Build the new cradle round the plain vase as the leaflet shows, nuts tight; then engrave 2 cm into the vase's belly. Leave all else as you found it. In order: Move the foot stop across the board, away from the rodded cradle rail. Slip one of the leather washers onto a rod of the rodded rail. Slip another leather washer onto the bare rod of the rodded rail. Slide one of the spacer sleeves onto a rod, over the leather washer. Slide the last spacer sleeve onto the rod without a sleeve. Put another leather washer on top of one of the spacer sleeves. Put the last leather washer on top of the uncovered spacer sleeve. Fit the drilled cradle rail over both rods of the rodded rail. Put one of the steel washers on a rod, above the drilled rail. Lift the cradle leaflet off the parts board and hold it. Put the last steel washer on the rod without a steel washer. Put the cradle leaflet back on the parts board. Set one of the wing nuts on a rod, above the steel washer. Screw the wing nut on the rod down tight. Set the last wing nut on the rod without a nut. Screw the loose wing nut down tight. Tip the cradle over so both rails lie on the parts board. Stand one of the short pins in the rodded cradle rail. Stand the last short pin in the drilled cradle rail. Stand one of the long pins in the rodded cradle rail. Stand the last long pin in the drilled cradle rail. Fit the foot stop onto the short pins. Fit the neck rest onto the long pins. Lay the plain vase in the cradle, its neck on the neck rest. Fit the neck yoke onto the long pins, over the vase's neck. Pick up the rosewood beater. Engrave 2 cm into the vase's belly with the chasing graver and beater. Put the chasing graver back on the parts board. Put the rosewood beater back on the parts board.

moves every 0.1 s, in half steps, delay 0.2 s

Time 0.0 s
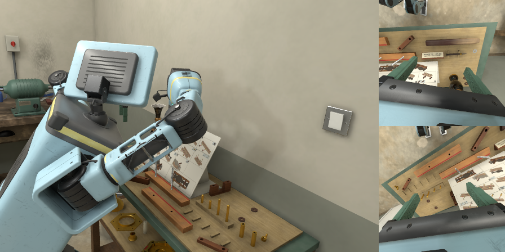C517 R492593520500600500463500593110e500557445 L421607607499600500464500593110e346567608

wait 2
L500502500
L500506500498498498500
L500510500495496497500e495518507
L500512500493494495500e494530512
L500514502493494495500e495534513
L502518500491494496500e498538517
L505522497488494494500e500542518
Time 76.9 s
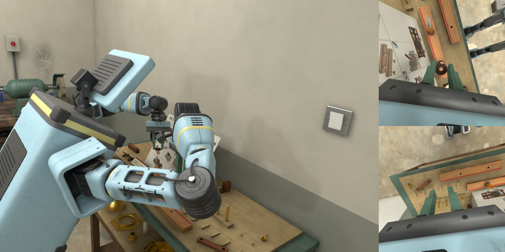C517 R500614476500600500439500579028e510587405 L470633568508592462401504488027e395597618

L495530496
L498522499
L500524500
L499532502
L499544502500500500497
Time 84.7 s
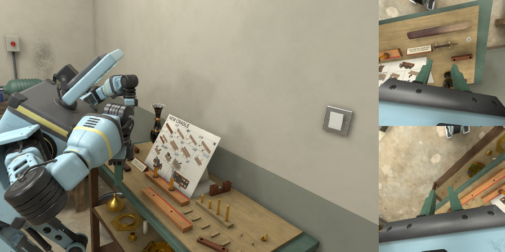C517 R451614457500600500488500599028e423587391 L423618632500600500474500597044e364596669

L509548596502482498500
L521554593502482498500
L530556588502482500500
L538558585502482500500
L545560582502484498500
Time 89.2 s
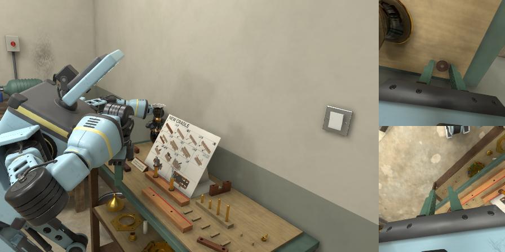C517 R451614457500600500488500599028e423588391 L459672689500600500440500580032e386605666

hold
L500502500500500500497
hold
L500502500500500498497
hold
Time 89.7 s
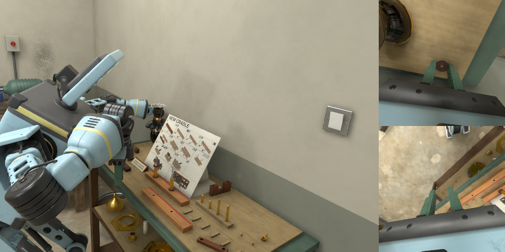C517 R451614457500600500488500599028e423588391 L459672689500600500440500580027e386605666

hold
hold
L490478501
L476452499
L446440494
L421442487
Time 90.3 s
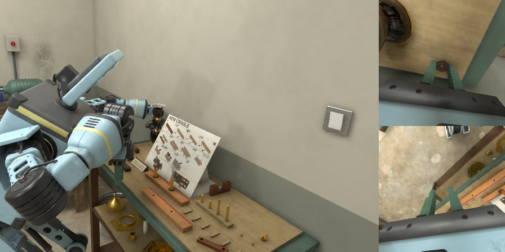C517 R451614457500600500488500599028e423588391 L458670689500600501440500580027e384605667

L415444472
L423446451
L440454426
L454460410
L468464399498500502500
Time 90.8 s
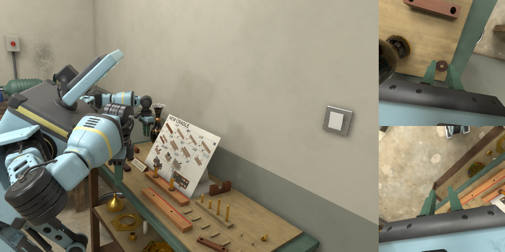C517 R451614457500600500488500599028e423588391 L439655683501600501440500580027e362601669

L478470395
L489472392
L499474391
L515476391
L527480392498500502500
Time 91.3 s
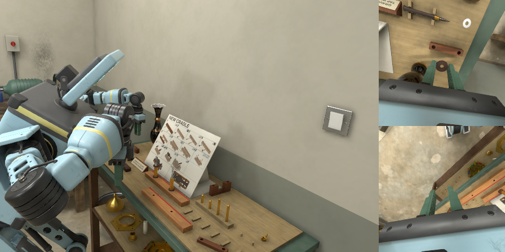C517 R451614457500600500488500599028e423588391 L431646657501600501440500580027e354599669

L541482396e586494502
L550484401e599490496
L556486402e608488487
L556488404
L557486406498500500500
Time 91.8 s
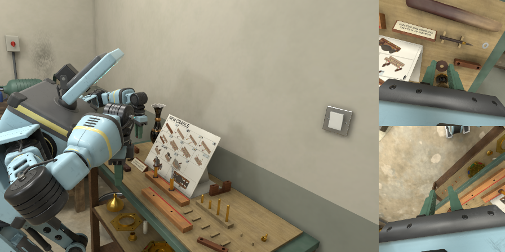C517 R451614457500600500488500599028e423587391 L440640626500600501440499580027e380598668

L557486406
L556486404
L556486404e599484445
L555486406e592482440
L555486408e586484434
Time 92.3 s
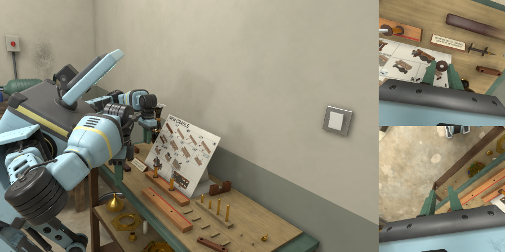C517 R451614457500600500488500599028e423587391 L454636603500600501440499580027e403596659

L555486406498500500500e581488429
L557486406e576486422
L557486406
L555486406
L555488406
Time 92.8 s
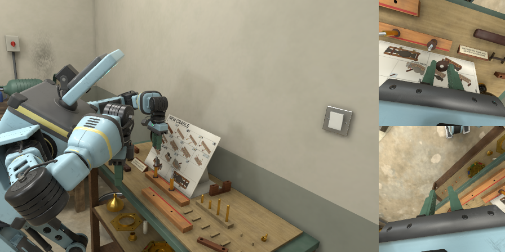C517 R451614457500600500488500599028e423587391 L469633578500600500440499580027e426592641

L555486406
L555486408e544482401
L553490414500502500500e534484403
L540502436
L525514461
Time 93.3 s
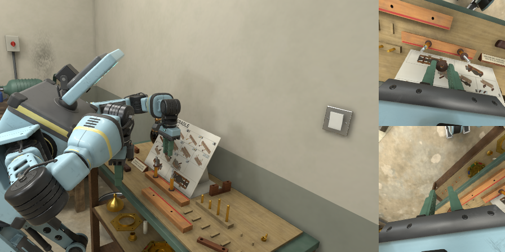C517 R451614457500600500488500599028e423588391 L486629550500600501440499580027e443588609

L512514485498500498500
hold
L500500500
hold
L500504500
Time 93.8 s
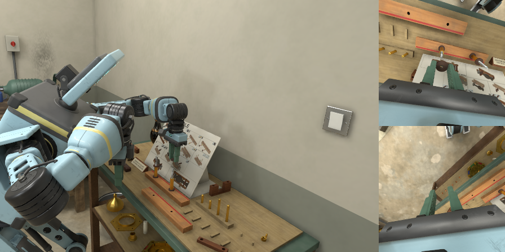C517 R451614457500600500488500599028e423587391 L490630542500600500440500580027e445589604

L498518498500500498500
L496534496
L496538496500500498500
L498534498
L498526500502500498500
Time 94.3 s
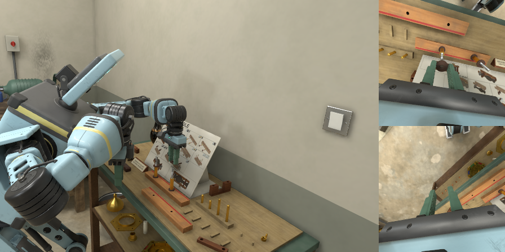C517 R451614457500600500488500599028e423587391 L490634542501600500440500580027e445591604

L500522500
L500524498
L500532500
L500540500e500516504
L500544500e500516502
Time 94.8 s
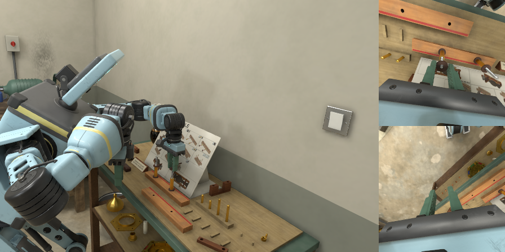C517 R451614457500600500488500599028e423587391 L489642541503600501440500580027e445595605

L500536500
L500526500
hold
hold
L500500502
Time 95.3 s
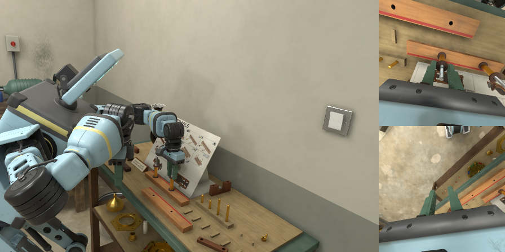C517 R451614457500600500488500599028e423587391 L489651541502600501440500580027e445599605

hold
L500500500
hold
L500500500500500500513
L500500500
hold
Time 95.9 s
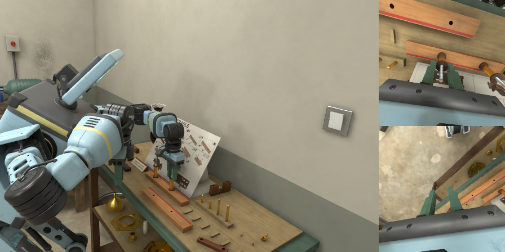C517 R451614457500600500488500599028e423587391 L489652541502600501440501580027e445599605

hold
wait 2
R510512515500508500532 L500474500
R520526533500518500500 L500444502
R531540548500528500500 L493418509500504500500
R538550557500534500500 L482408520500510502500e492452519
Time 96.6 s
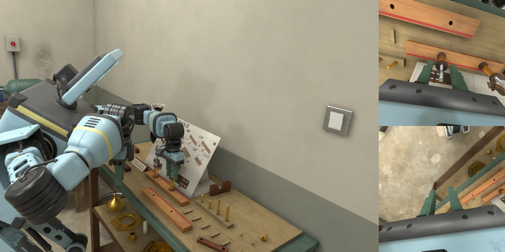C517 R452615458500600500490500600033e424587391 L489650541502600501440500580040e445598605

R541552563500536500500 L465412538498520502500e483454544
R541552565500536500500 L449424552498528502500e474464563
R541550565500536498500 L440434563500530500500
R541552563500536498500 L437440569500528500500
R541554563500536500500 L435450573500526502500e453464577
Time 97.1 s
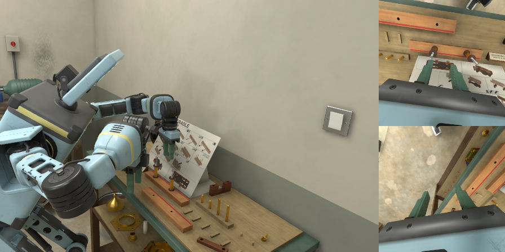C517 R462627474500600500521500598060e438589402 L482628549502600500452501588040e442587614

R541552563502536500500 L432460577500524502500e447464576
R541552563502536498500 L430470578500520502500e442486580
R541552563500536498500 L430478582502516502500e434484577
R541554563500536500500 L430490584502514502500e424488580
R541552563500536500500 L430494584500510502500e421498575
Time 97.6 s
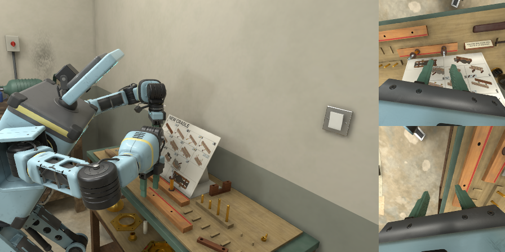C517 R473642491500600500552500585060e450593417 L465615569502600500473501596040e429580635

R539554561500534498500 L430500584500508502500e419514571
R538554557500532498500 L430500584500508502500e416522567
R526552537500522498500 L430502584500510502500e410524560
R512542516500510498500 L432502581500508502500e410522550
R504526502 L444500564502506502500
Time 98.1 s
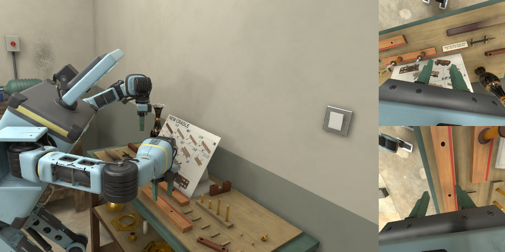C517 R483657508500600500577501564060e458600434 L446613591501600500483501598040e407581655

L463500544502504500500
R500500500 L481500522
hold
hold
hold
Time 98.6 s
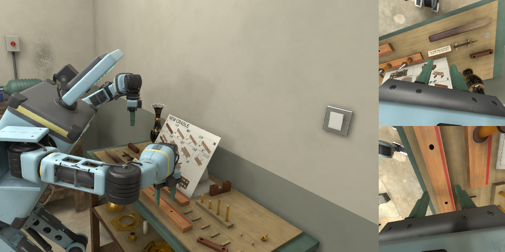C517 R484662510500600500580500560060e459603437 L433614606501600500488500599040e389586664

R502516502
R502530502502498500500
R502534502
R502530500e500508502
R500526500
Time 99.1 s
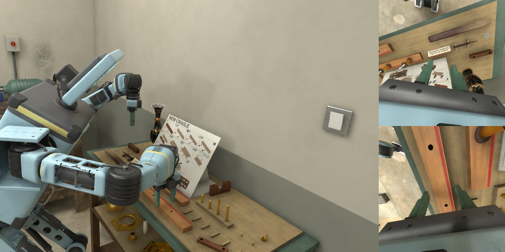C517 R485666510500600500579500561060e459605437 L433614606500600500488500599040e389586664

R500520498
R500512500
R500504500
hold
hold
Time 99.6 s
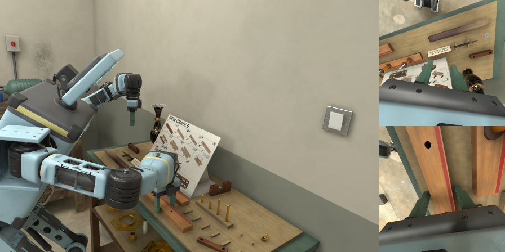C517 R485672510500600501579500561060e459607437 L433614606500600500488500599040e389586664

R500500500500500502460
R500500500500500502460
R500500500500500500460
R500500500500500498460
R500500500500500500490
R500500500500500500490
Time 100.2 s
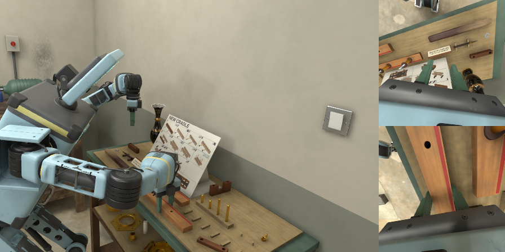C517 R485672510499600501579500561044e459607437 L433614606500600500488500599040e389586664

R500500500500500500490
hold
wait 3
R497478506
R492456513
R484436532 L500500502
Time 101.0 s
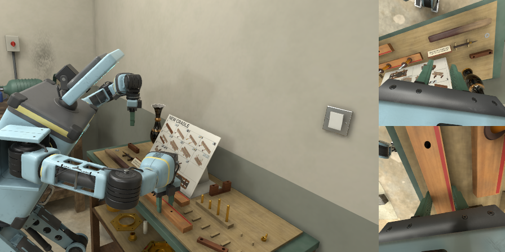C517 R485672510499600501579500561043e459607437 L433614606500600500488500599040e389586664

R472432549
R469428559e511460546
R469430561e510460552
R478430564e508462555
R490432567500502500500e505462563
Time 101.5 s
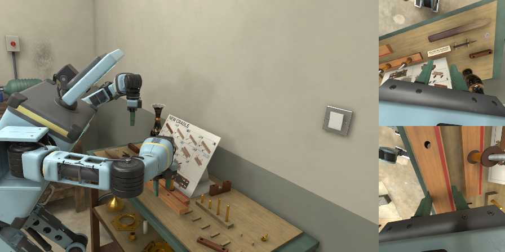C517 R479656520500600500579500561043e461600444 L433614606500600500488500599040e389586664

R505436573
R517444577
R521450579
R521454575
R516478554
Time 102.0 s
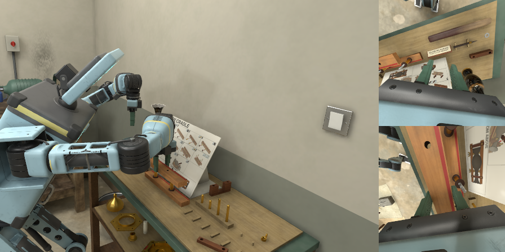C517 R478639539499600500580500560043e462590463 L433614606500600500488500599040e389586664

R510500533
hold
R502502502
hold
hold
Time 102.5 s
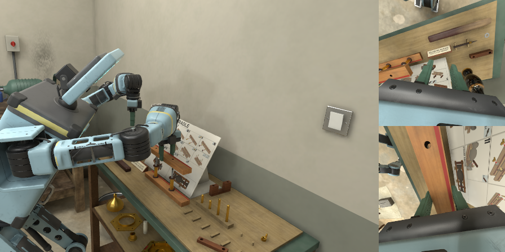C517 R482634551500600500580500560043e460588477 L433614606500600500488500599040e389586664

R502514502
R502528504
R500530502
R500522500
R500522500
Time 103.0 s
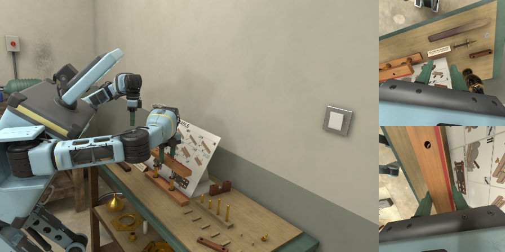C517 R482638552500600501580500560043e460590477 L433614606500600500488500599040e389586664

R500528500e502510500
R500536500e502510500
R500538500
R500532500
R500524498
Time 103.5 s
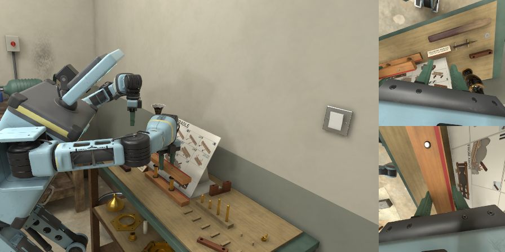C517 R482647552500600500580500560043e461593477 L433614606500600500488500599040e389586664

R500512500
hold
hold
hold
hold
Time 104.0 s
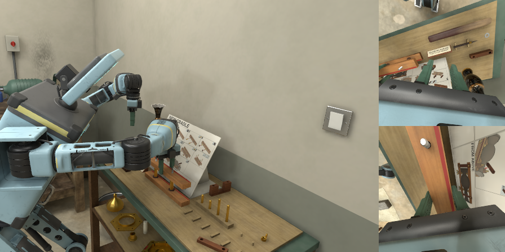C517 R482651552500600501580500560043e461596477 L433614606500600500488500599040e389586664

R500500500500500500513
hold
hold
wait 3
R500476500 L490514515
R498448496500498500500 L478530534
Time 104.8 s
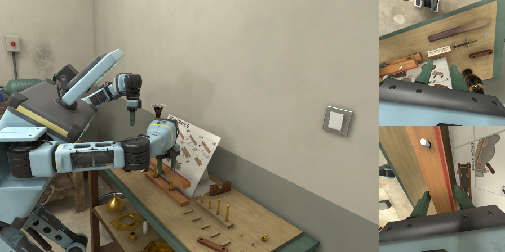C517 R482651552500600501580500560056e461596477 L433614606500600500488500599040e389586664

R492430479500492500500 L466546552
R483428458500486500500 L458556564
R476444431500478500500e505466428 L456560569
R470464410500472500500 L456560569
R467476401498470502500 L456560567
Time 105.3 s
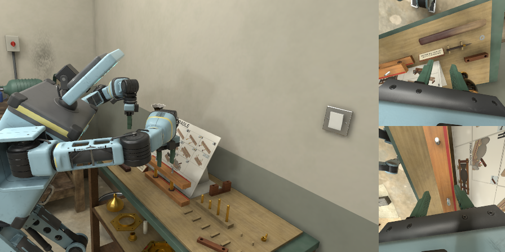C517 R480638547500600501576499565056e461590472 L427623616500600500488500599040e375593668

R467478401498468502500 L456560567502500500500
R467478401500468500500 L455560571
R465476401500470502500 L455560571e410520481
R465476401498470502500 L456560569e416520476
R467478401498468502500 L458560567502500500500e426514475
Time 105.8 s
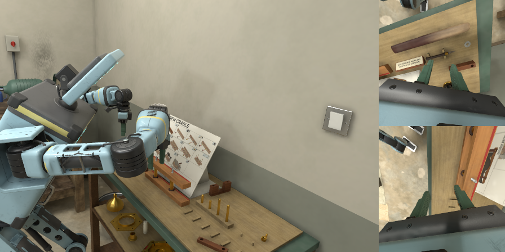C517 R471629519501600501553499585056e459587440 L414641637500600499488501599040e341602666

R467478401498468502500 L458562566e435508474
R467476401498468502500 L463560558
R467476401500468500500e450498413 L473554537
R467476401500468500500e438484412 L488542517
R467478401500470502500e432486415 L497524506
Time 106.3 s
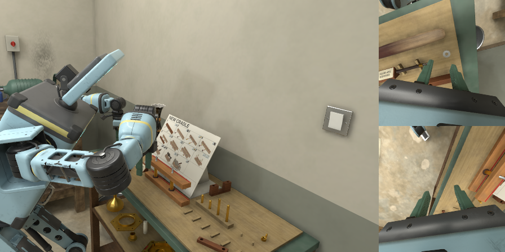C517 R463623495500600500529500596056e451587421 L404656652500600499488501599040e327604660

R467478403498470502500e429494421
R467478403498468502500 L500500500
R469478408500470500500
R476482427500478500500
R484488450498484502500
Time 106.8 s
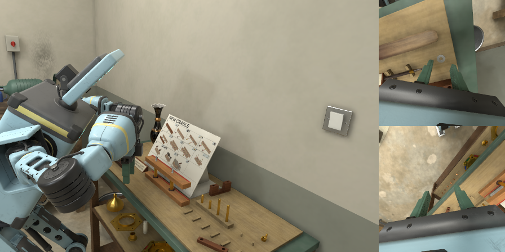C517 R455617469500600500501500600056e433586398 L402662655500600499488500599040e325604660

R493494475
R497498492
R500500500500500500500
R500500500
L500502500
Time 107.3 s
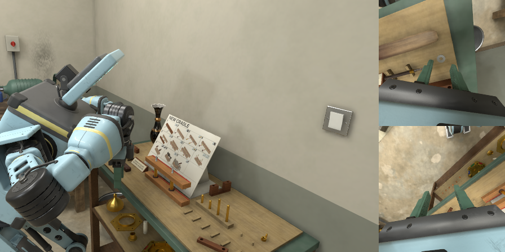C517 R451614457500600500488500599056e423588391 L402662655500600500488500599040e325603660

L500518498
L498534496
L498536496502500500500
L500532498
L500526500
L500522500e498506502
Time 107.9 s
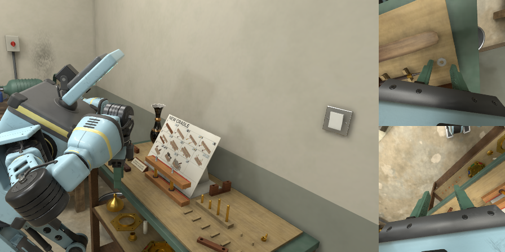C517 R451614457500600500488500599056e423588391 L402668654500600500488500599040e326603660

L500512500
L500504500
hold
hold
hold
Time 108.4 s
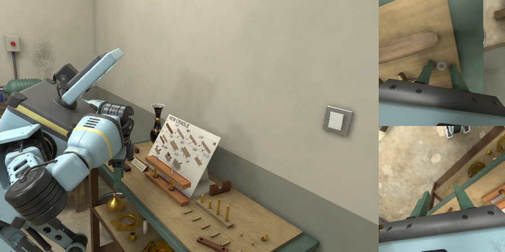C517 R451614457500600500488500599056e423588391 L402672654500600500488500599040e326603660

hold
hold
L498500502
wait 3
L500502500
hold
L500504500
hold
hold
L500504500500500500497
hold
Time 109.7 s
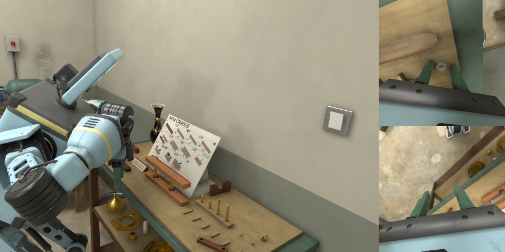C517 R451614457500600500488500599056e423588391 L402672654500600500488500599040e326603660

L500504500500500500497
L500504500500500500497
L500504502500500500497
L500504500500500500497
L500504500500500500497
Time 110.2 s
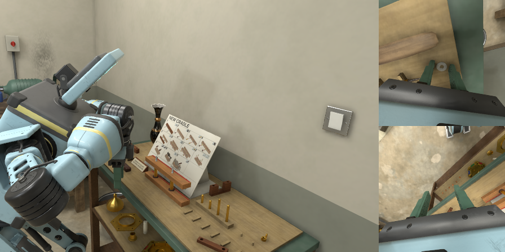C517 R451614457500600500488500599056e423588391 L402672654500600500488500599032e326603660

L500504500500500500497
L500504500500500500497
L502504500500500500497
L500504502500500500497
L502504502500500500497
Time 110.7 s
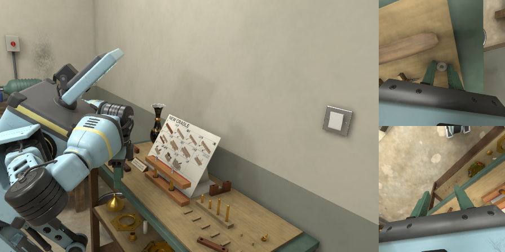C517 R451614457500600500488500599056e423588391 L402672654500600500488500599024e326603660

L500504502502500500497
L500504500500500500497
L500504500500500500500
hold
hold
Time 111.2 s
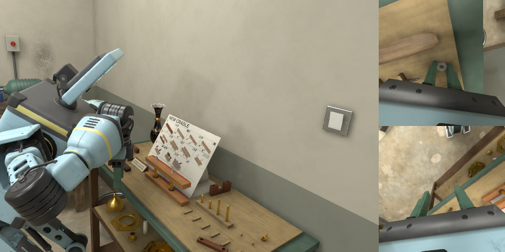C517 R451614457500600500488500599056e423588391 L402672654500600500488500599022e326603660

L507482495
L516462484500496500500
L535454460500492500500
L552460438500490500500e561504527
L561464427500488500500
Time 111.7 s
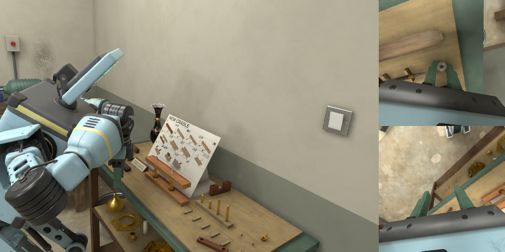C517 R451614457500600500488500599056e423588391 L404667651500600500486500599022e327603661

L561464425500486500500
L559464424498486500500
L561466425498486500500
L561466425498488500500
L561464425498488500500
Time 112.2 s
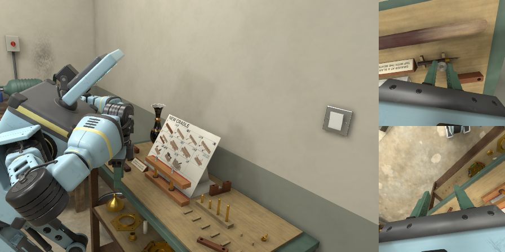C517 R451614457500600500488500599056e423588391 L420657632500600500474500597022e349602668

L561464425500486500500
L561464425500486500500e614472487
L559466424498488500500e607468479
Re498498500 L559466426498488500500e602470470
L559466426498486500500e599474461
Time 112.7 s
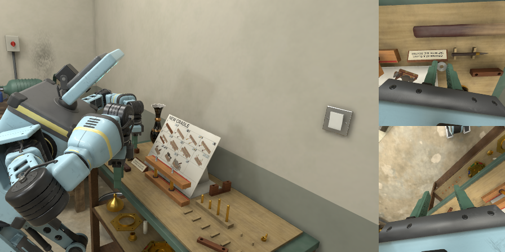C517 R451614457500600500488500599056e423588391 L436647612500600501463499593022e380597668

L561464427500486500500e596470455
L561464425500488500500
L559466424498488500500
L559466426498486500500
L559464426500486500500
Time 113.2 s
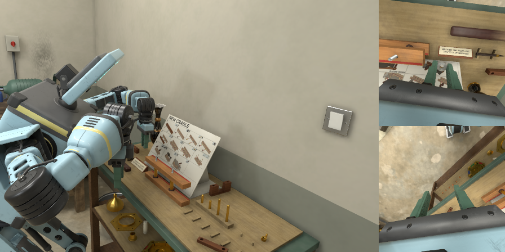C517 R451614457500600500488500599056e423587391 L453638592499600501452499587022e407588657

L559464428500488500500
L554470432498490498500e554474436
L540488450498492498500
L524506471500494500500
L511510489
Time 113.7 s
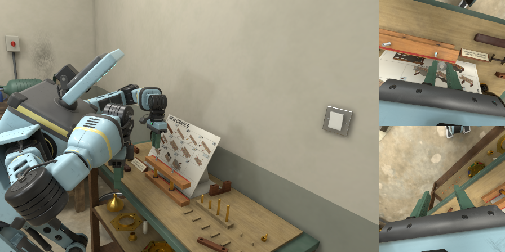C517 R451614457500600500488500599056e423587391 L468629573500600500442500581022e426582639

hold
hold
hold
L496518498502500500500
L493536495504500500500
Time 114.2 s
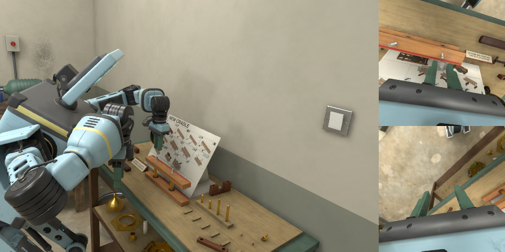C517 R451614457500600500488500599056e423587391 L470630570499600500440499580022e429582635

L493540495504500500500
L492534497504500500500
L496528498
L498522498
L500522500
